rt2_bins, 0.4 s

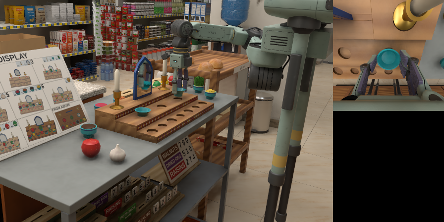R 584 -37 89, -1 0 -100, 0 -100 0, 55. Base. Camera -90 1286 475, 46 -83 -31, -87 -50 5

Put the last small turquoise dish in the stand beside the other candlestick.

0 129 128 119 128 128 128 147 128 128 128
